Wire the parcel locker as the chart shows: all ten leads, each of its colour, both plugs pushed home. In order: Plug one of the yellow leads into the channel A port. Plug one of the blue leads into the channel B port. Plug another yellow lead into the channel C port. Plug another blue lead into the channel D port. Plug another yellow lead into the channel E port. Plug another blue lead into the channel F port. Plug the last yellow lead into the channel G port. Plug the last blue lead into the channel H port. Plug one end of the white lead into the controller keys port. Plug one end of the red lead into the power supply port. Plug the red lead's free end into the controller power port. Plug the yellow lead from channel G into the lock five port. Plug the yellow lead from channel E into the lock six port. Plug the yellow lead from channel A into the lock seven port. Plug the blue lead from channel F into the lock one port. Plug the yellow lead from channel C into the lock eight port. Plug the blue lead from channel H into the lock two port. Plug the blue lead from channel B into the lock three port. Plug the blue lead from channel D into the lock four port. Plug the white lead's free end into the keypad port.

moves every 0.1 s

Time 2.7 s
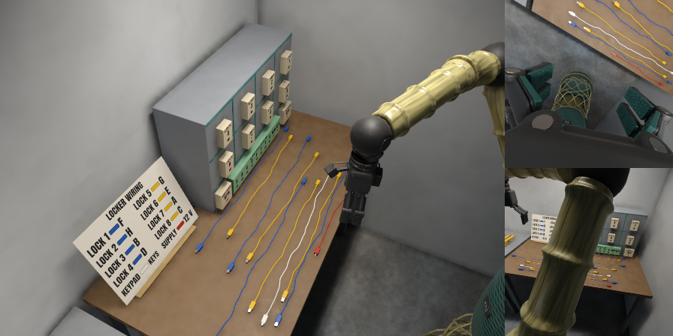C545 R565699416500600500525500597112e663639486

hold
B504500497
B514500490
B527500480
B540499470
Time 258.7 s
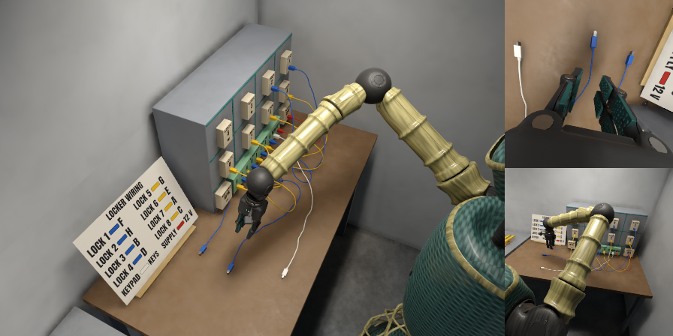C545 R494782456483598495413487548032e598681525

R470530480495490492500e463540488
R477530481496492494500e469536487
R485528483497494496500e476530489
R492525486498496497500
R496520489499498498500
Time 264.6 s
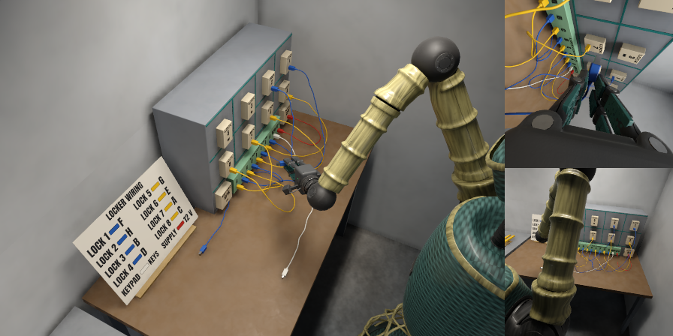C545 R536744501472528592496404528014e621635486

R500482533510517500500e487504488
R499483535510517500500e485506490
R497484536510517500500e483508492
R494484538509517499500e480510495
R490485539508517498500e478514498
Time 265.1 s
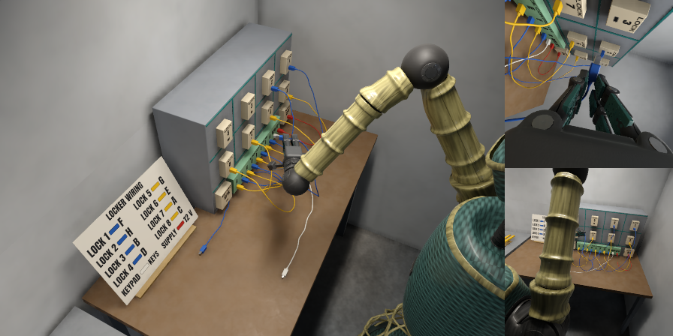C545 R534734522503512599502401512014e614638482

R484490539507517498500e472519497
R479495539507516498500e464521483
R474497536506514497500e462524484
R472498530505512498500e466528497
R474500526503508499500e473527505
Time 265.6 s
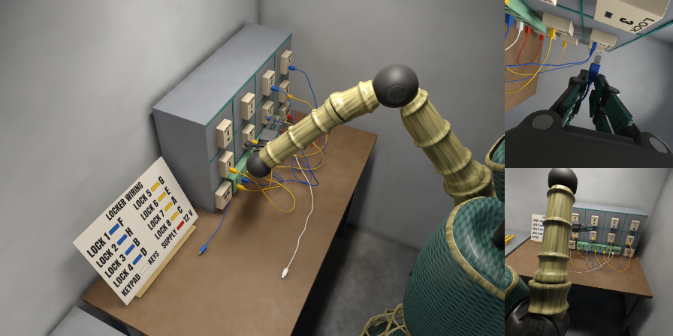C545 R522731541530501595501400501014e597650478

R476502521502505498500e479522505
R479501512
R484500506
R492500503
hold
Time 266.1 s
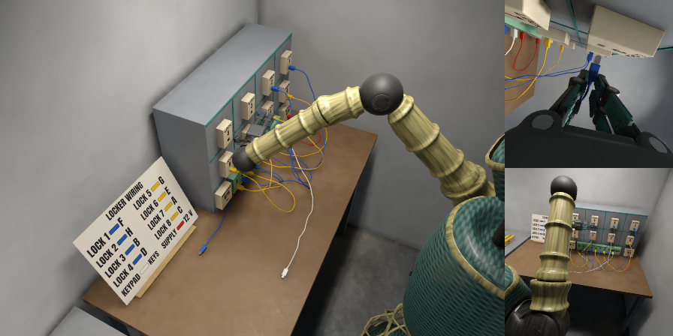C545 R514732547533499595499400499014e589657479

hold
R499501499
hold
hold
hold
hold
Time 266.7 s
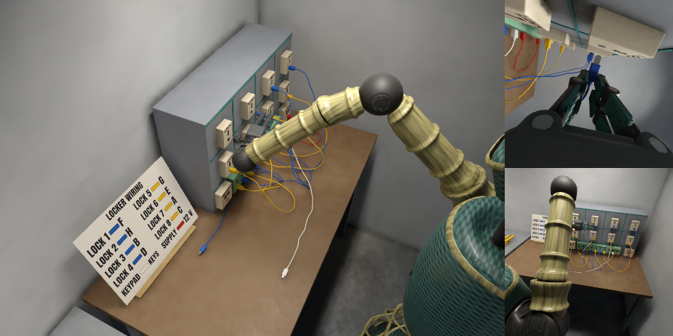C545 R514732547532499595499400499014e589658479

hold
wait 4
R495499502500501501500
R491499505500502501500
R490500505
R491500504
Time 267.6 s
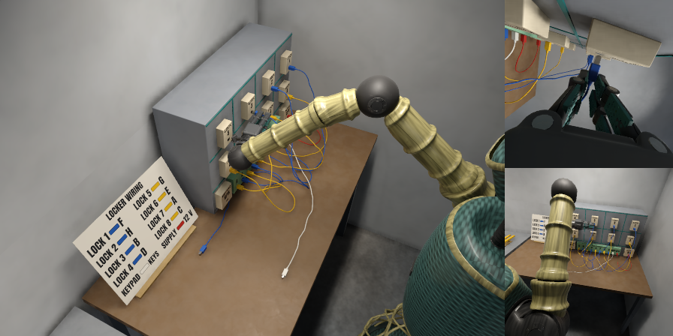C545 R510732549534500594500400500014e587660480

hold
hold
hold
hold
hold
R499499501
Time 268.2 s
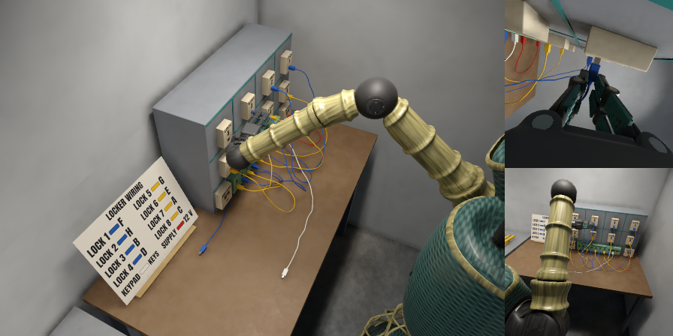C545 R510732549534500594500400500014e586661480

R496499502e500502504
R494499504
R492500505
R491500505
R492500505
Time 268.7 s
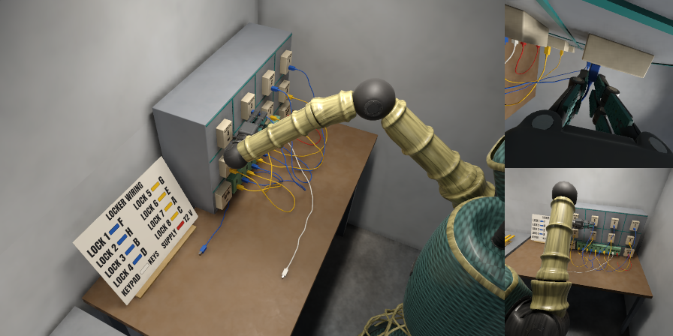C545 R507732550535500594500400500014e585663481

hold
hold
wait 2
R498500502
R501500501
R501499500
